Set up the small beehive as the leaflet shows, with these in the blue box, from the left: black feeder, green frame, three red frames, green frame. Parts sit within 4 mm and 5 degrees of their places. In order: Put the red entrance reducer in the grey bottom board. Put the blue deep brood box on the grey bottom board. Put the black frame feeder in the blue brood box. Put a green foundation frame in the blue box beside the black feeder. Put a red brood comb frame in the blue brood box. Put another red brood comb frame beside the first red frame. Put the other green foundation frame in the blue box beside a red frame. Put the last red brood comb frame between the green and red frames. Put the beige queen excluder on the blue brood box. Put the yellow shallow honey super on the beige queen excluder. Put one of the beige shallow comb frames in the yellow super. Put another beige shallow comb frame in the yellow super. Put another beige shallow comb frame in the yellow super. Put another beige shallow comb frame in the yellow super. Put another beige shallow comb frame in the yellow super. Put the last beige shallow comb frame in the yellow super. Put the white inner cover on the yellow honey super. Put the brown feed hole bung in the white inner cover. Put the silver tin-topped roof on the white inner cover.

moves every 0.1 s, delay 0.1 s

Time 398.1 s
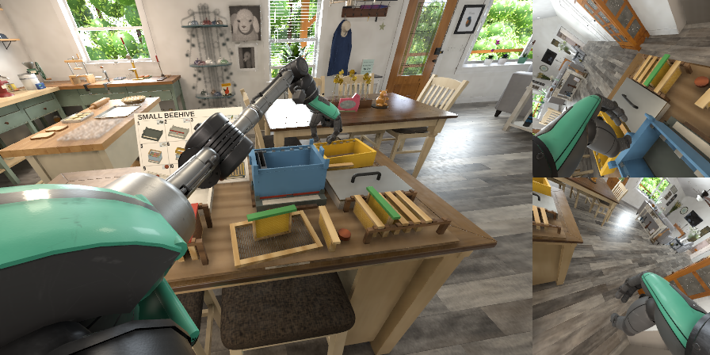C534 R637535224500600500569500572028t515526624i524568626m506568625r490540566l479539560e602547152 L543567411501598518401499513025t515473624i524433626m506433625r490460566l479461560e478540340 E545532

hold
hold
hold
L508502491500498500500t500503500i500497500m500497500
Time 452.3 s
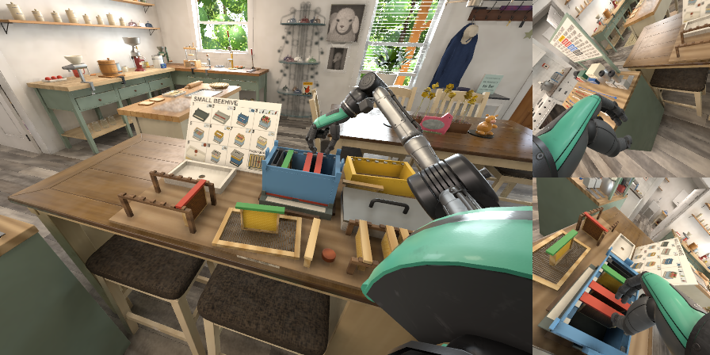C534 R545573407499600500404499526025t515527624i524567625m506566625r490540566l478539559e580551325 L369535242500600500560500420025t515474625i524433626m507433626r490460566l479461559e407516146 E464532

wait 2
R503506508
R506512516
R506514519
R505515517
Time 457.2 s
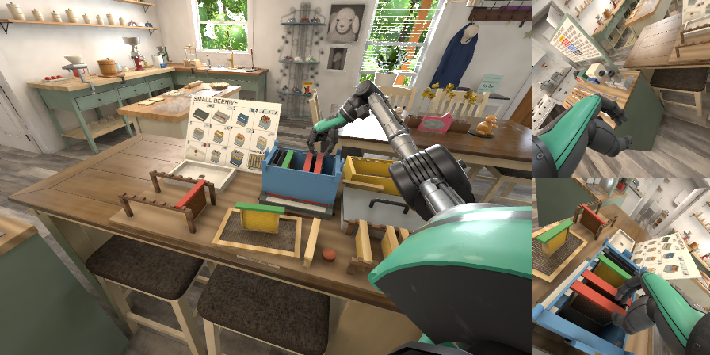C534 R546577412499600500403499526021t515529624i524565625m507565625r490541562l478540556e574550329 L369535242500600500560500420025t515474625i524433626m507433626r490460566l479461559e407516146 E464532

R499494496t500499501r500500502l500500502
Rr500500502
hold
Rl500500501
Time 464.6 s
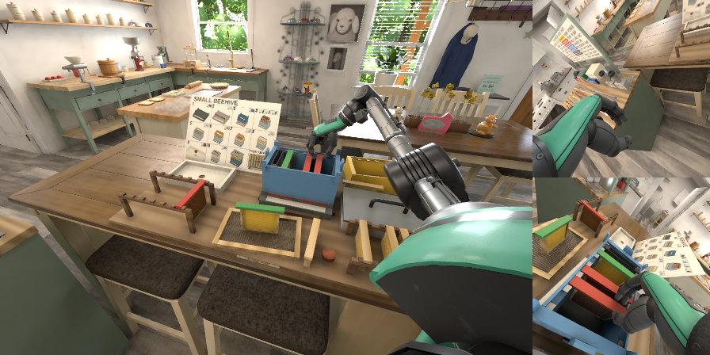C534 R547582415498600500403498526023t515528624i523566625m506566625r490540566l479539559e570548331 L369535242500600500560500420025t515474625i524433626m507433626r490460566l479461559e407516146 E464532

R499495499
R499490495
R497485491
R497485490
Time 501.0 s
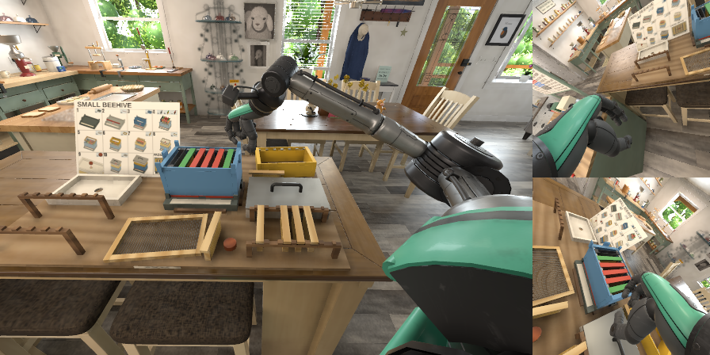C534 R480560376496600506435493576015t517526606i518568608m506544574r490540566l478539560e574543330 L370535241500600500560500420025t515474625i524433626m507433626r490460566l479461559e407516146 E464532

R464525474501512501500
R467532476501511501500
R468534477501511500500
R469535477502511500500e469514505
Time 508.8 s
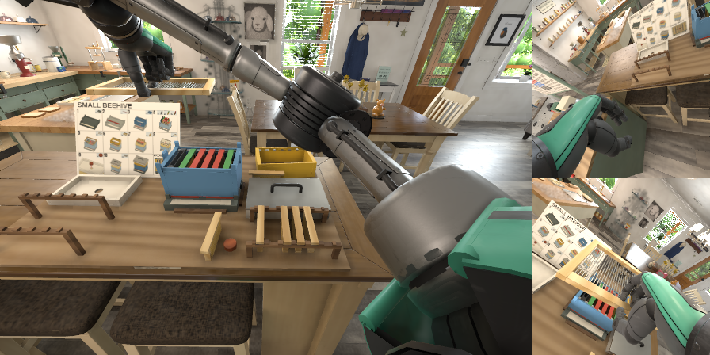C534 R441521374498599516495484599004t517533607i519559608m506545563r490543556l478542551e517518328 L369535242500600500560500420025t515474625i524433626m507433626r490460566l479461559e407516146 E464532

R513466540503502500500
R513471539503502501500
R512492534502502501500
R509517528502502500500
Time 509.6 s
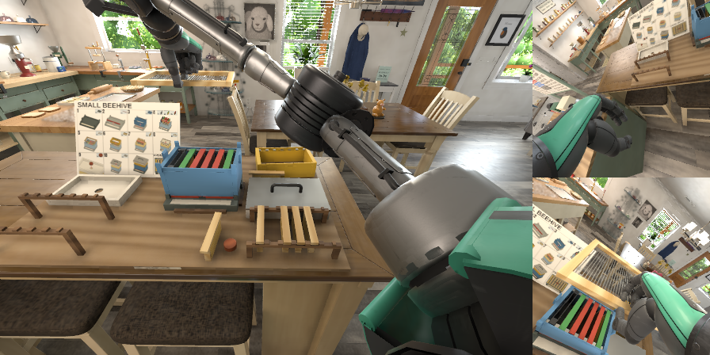C534 R447531395499598519499481598004t517533607i519559608m506545563r490543556l478542551e521524330 L369535242500600500560500420025t515474625i524433626m507433626r490460566l479461559e407516146 E464532

R500553499e515526509
R500553499
R500553500t503511494
R500553500
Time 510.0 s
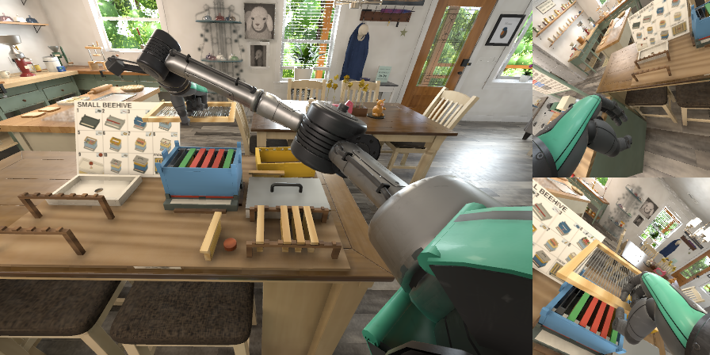C534 R447554395499598519499481598004t517533607i519559608m506545563r490543556l478542551e527535334 L369535242500600500560500420025t515474625i524433626m507433626r490460566l479461559e407516146 E464532

R500550500
R501544499e507518501
R501532499
R500520499
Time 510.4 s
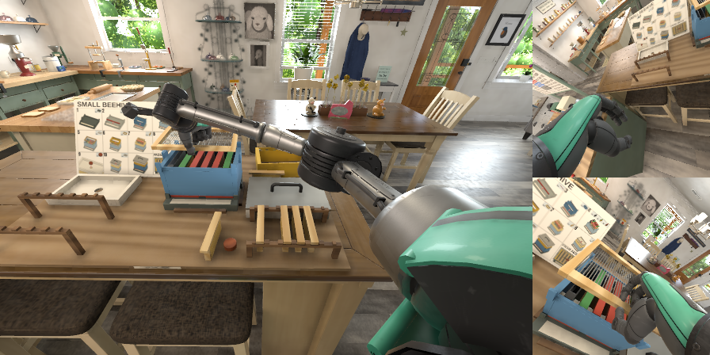C534 R447573395499598519499481598004t518533607i519558608m506545563r490543556l478542551e529543334 L370535241500600500560500420025t515474625i524433626m507433626r490460566l479461559e407516146 E464532

R500509500
hold
hold
hold
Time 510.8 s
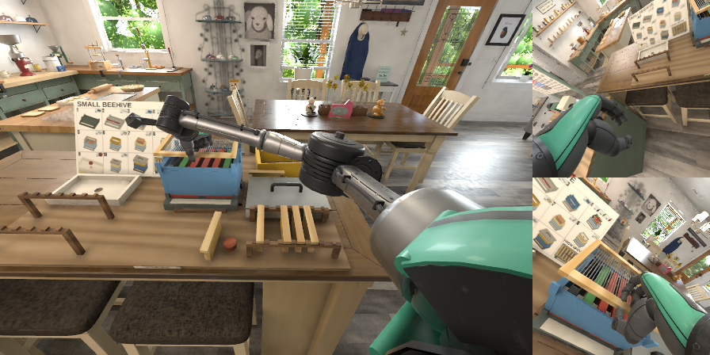C534 R447575395499598519499481598004t518533607i519558608m506545563r490543556l478542551e529545334 L370535241500600500560500420025t515474625i524433626m507433626r490460566l479461559e407516146 E464532

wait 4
R501499500
hold
hold
hold
R500502499500501499500
R500504498499502498500
R500505497498503498500
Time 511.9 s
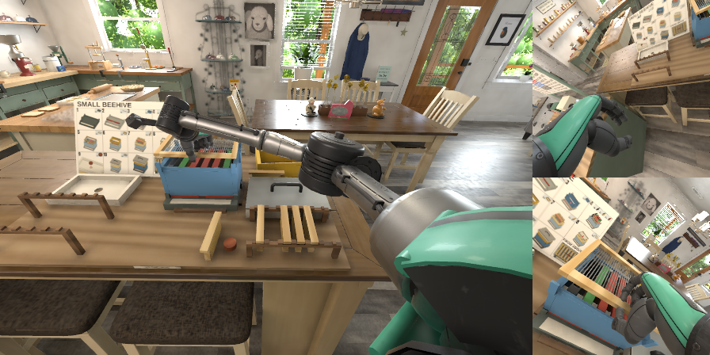C534 R448576395500598518500482598004t518533607i519558608m506545563r490543556l478542551e529545334 L370535241500600500560500420025t515474625i524433626m507433626r490460566l479461559e407516146 E464532

R500504498
hold
R500500500
hold
hold
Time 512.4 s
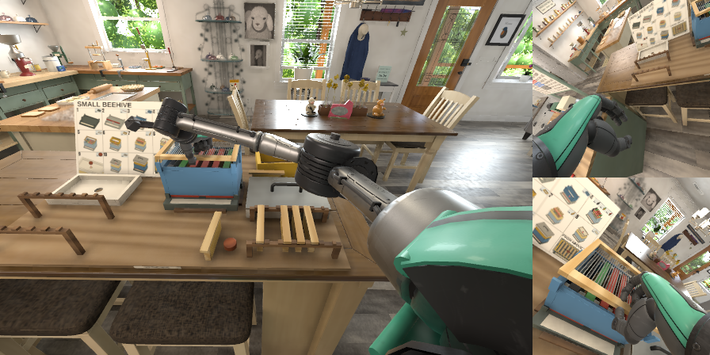C534 R448578394502599517502483599004t518533607i519558608m506545563r490543556l478542551e527545333 L370535241500600500560500420025t515474625i524433626m507433626r490460566l479461559e407516146 E464532

hold
R500501499
R500503500
R500505500
R500505500499501499500
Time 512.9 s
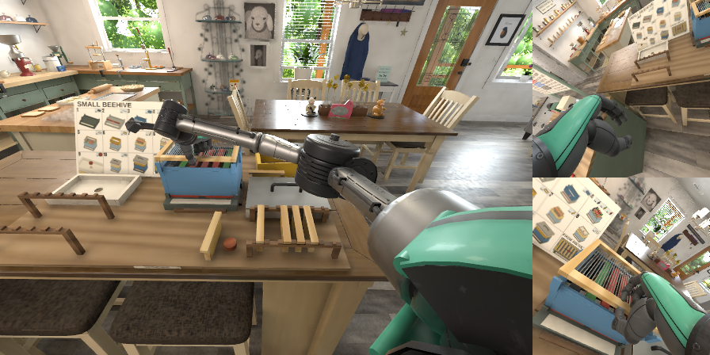C534 R448579394502599517502483599004t518533607i519558608m506545563r490543556l478542551e527546333 L370535241500600500560500420025t515474625i524433626m507433626r490460566l479461559e407516146 E464532

R500505499
R500504499500500500500
R500505500
R500505500
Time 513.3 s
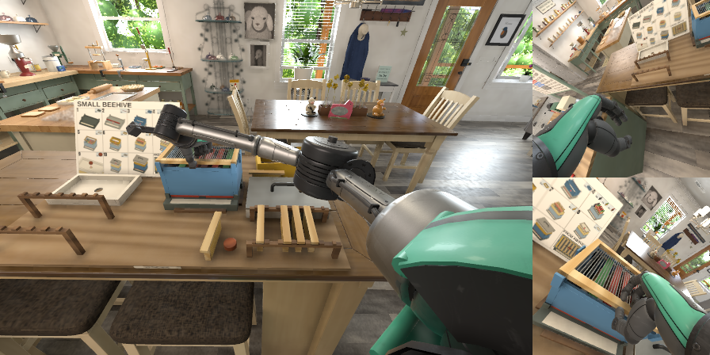C534 R448582394502599516503484599004t518533607i519558608m506545563r490543556l478542551e527547333 L370535241500600500560500420025t515474625i524433626m507433626r490460566l479461559e407516146 E464532

R500505500
R500504500
R500505500
hold
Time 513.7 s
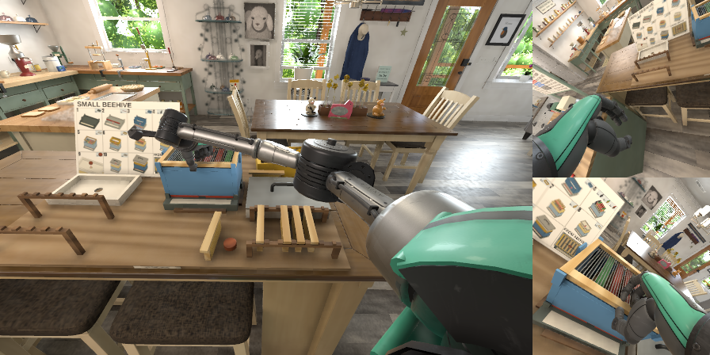C534 R447584394502599516503484599004t518533607i519558608m506545563r490543556l478542551e527548333 L370535241500600500560500420025t515474625i524433626m507433626r490460566l479461559e407516146 E464532

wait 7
Rt502507496i501493496
R501500500t500502499i500498499
Rt500499500i500501500
Rt500498500i500501500
Rt500497501i500502500
Rt500497501i500502500
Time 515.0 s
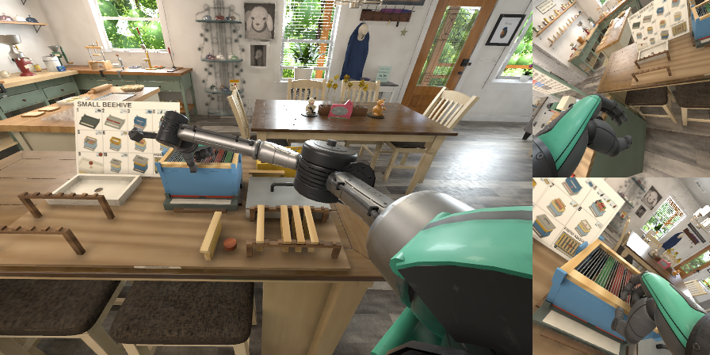C534 R448584394502599516503484599006t518531607i519560608m506545563r490543556l478542551e527548333 L370535241500600500560500420025t515474625i524433626m507433626r490460566l479461559e407516146 E464532

Rt499494500i499508499m500499503r500499502l500499501
Rt499496499i498509499m500500506r500497503l501498505
Ri498506500m500500506r500498506l500499503
Ri499501500m500500506r500499504l501498505
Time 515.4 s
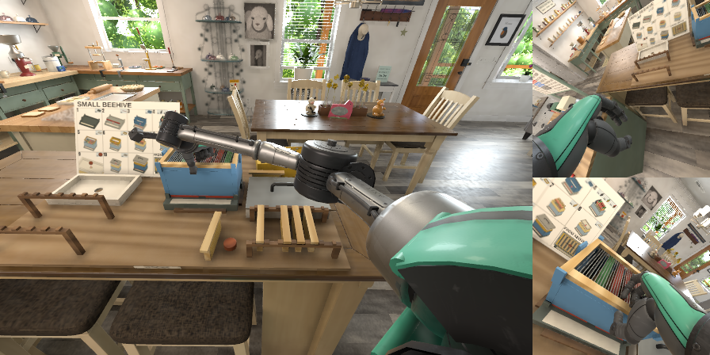C534 R448584394502599516503484599016t518526607i518569607m506544568r490540559l478540554e527548333 L370535241500600500560500420025t515474625i524433626m507433626r490460566l479461559e407516146 E464532

Rm500499505r500500503l501499504
R500499500m500499504r500500502l501499504
Rm500500503r500500502l500500502
Rr500500502l500500502
R500499499r500500502
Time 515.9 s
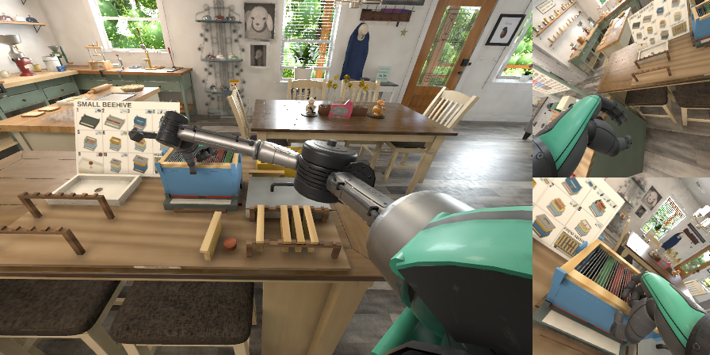C534 R448584394502599516503484599015t517526606i518568608m506544574r490540564l479539559e527548333 L370535241500600500560500420025t515474625i524433626m507433626r490460566l479461559e407516146 E464532

Rr500500502
R500495500
R500486500
R500480500
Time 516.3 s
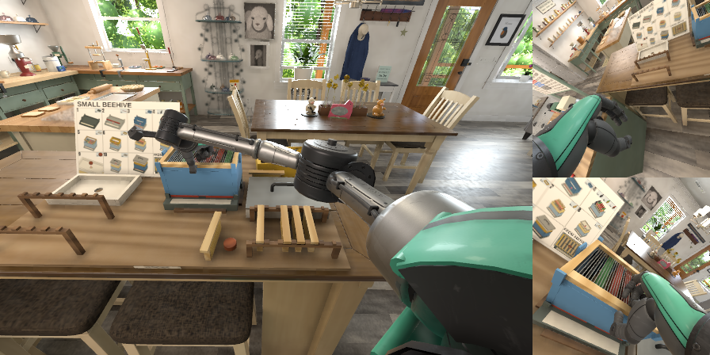C534 R447581394502599516503484599015t517526606i518568608m506544574r490540566l479539560e527547333 L370535241500600500560500420025t515474625i524433626m507433626r490460566l479461559e407516146 E464532

R500480500
R500485500
R500492500
hold
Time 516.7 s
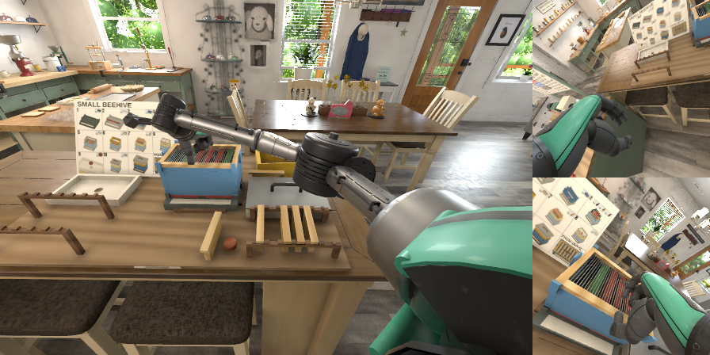C534 R447575394502599516502484599015t517526606i518568608m506544574r490540566l479539560e526545333 L370535241500600500560500420025t515474625i524433626m507433626r490460566l479461559e407516146 E464532

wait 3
Ri500500501
Rt500497506i499505508m499500507r500499502
Rt501485515i499518516m499506525r500498516l501497507
Rt501473517i501531515m498531545r497517545l500503531
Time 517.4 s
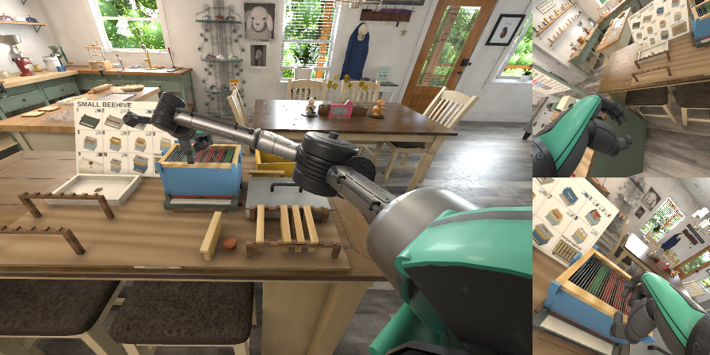C534 R447575394502599516502484599022t518522613i517574617m505543583r490538570l479538561e526544333 L370535241500600500560500420025t515474625i524433626m507433626r490460566l479461559e407516146 E464532

Rt501469511i503528509m500555543r496547554l496530547
Rt499477503i502515501m502554527r496561539l492561536
Rt497488499m498538507r499548513l492558515
Rt497494499i501502500m499517500r501525500l495539495
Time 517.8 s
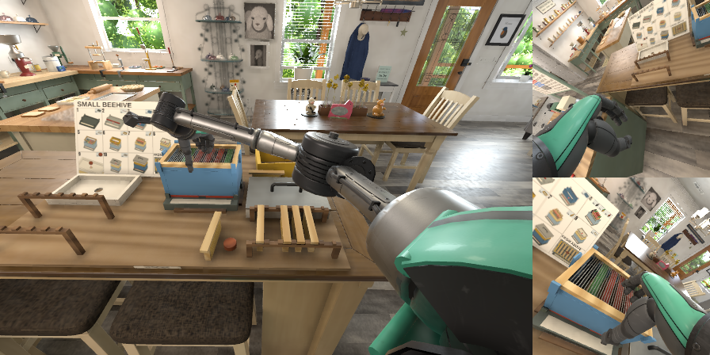C534 R447575394502599516502484599094t517491624i520602625m506599626r486594624l472589608e526544333 L370535241500600500560500420025t515474625i524433626m507433626r490460566l479461559e407516146 E464532

Ri501504499r501513498l500515494
hold
hold
R507494503t500503501i500493501m500496500r500496500l501498501
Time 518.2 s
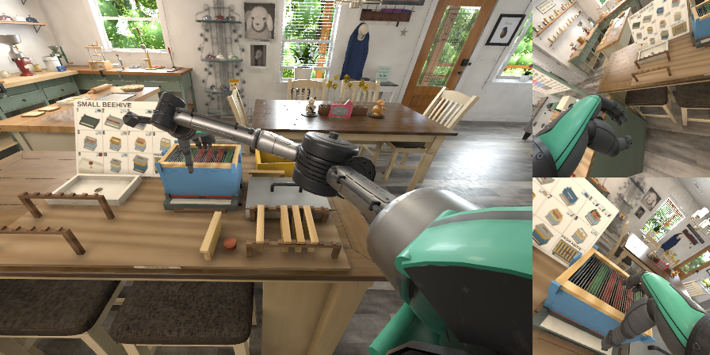C534 R447575394502599516502484599096t515488623i521606624m504607626r487607622l472604602e526544333 L370535241500600500560500420025t515474625i524433626m507433626r490460566l479461559e407516146 E464532

R515489508501499500500t500509501i500489501m500490500r500490500l500494503
R528488515502498500500t500514502i500488501m500488500r500488500l500492504
R539491522503497500500t500513501i500489500m500489500r500489500
R544493525504496501500t500511500i500488500m500488500r500489500l500495502e542499504
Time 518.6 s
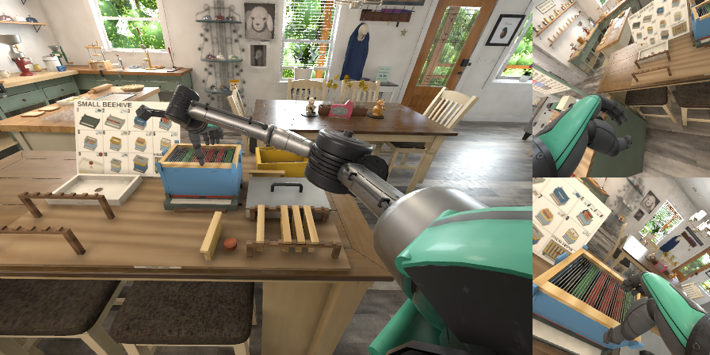C534 R459571401502598519500481598078t515500625i521592626m504595626r487594622l472597606e537544335 L370535241500600500560500420025t515474625i524433626m507433626r490460566l479461559e407516146 E464532

R544493525504496501500t500509500i500489500m500488500r500488500l500493503e541497502
R544493525504497501500t500509500i500489500m500488500r500489500l500488503e539498499
R544495525503497501500t500510500i500496500m499488500r500489500l501485502
R544501525503497500500t500509500i500495500m499495500r500495500l501488500
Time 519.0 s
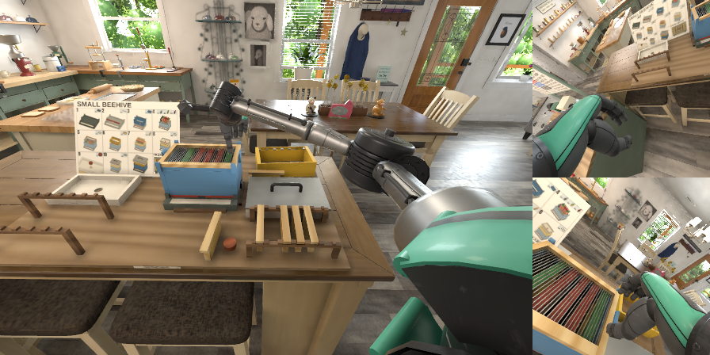C534 R477568412499597525495475597053t515512625i521579626m504580626r487581622l472584610e554543335 L369535241500600500560500420025t515474625i524433626m507433626r490460566l479461559e407516146 E464532

R543509524504496500500t500502500i500499500r500495500l500497499
R541516523504496501500t500507499i500491499m500497499l500498500
R539523522503497501500t500500499i500498500m500497500
R538527522503498501500t500506499i500496500m500497500
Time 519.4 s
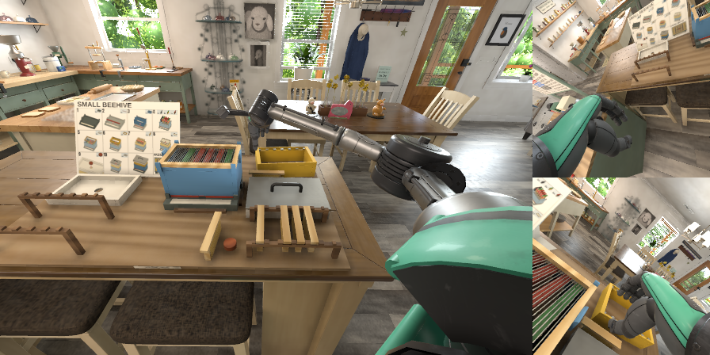C534 R495575423497595530490470595041t515519624i521573625m504576625r487576622l473578609e566546332 L369535242500600500560500420025t515474625i524433626m507433626r490460566l479461559e407516146 E464532

R537528521503498501500t499500500i500502500e520504492
R537528521504497501500e518502493
R537527520504497501500t500499500m500501500
R535526519503497501500t500499500
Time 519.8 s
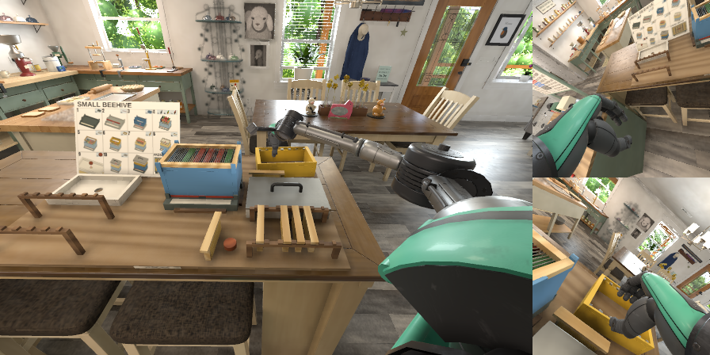C534 R511587433495594534487465593041t515519624i521575625m504575625r487576622l473578609e574548329 L370535241500600500560500420025t515474625i524433626m507433626r490460566l479461559e407516146 E464532

R531522518503498501500
R522517513502499500500
R513510507501499500500
R506504503
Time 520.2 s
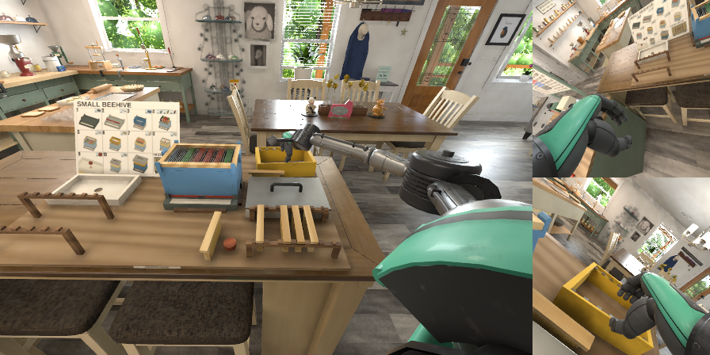C534 R521594439493593537484463591042t515518624i521575625m504576625r487576622l473578609e575549328 L370535241500600500560500420025t515474625i524433626m507433626r490460566l479461559e407516146 E464532

hold
hold
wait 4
R499500500
hold
